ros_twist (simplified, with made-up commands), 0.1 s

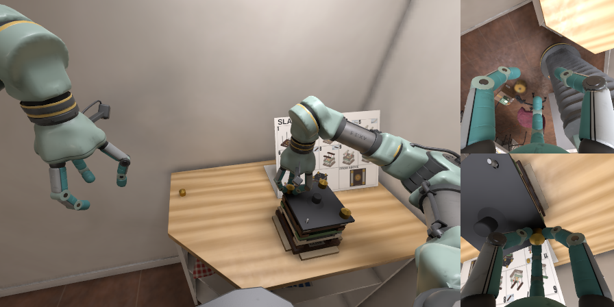R 432 -355 150, 0 0 -100, 92 39 0, 18, tips 0 -17 146, 15 9 146, -15 8 146. L 451 108 316, 0 0 -100, 0 -100 0, 63, tips 0 40 147, 35 -20 147, -35 -20 147. Base. Camera 106 -33 604, 74 -29 -61, -36 -93 0

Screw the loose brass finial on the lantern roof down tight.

right_twist: {linear: {x: 0.000, y: 0.000, z: 0.000}, angular: {x: 0.00, y: 0.00, z: 0.00}}
right_gripper: {position: 0.004}
right_thumb: {thumb_x: 0.000, thumb_y: 0.000, thumb_z: 0.000}
right_index: {index_x: 0.000, index_y: 0.000, index_z: 0.000}
right_middle: {middle_x: 0.000, middle_y: 0.000, middle_z: 0.000}
left_twist: {linear: {x: 0.000, y: 0.000, z: 0.000}, angular: {x: 0.00, y: 0.00, z: 0.00}}
left_gripper: {position: 0.064}
left_thumb: {thumb_x: 0.000, thumb_y: 0.000, thumb_z: 0.000}
left_index: {index_x: 0.000, index_y: 0.000, index_z: 0.000}
left_middle: {middle_x: 0.000, middle_y: 0.000, middle_z: 0.000}
cmd_vel: {linear: {x: 0.000, y: 0.000}, angular: {z: 0.00}}
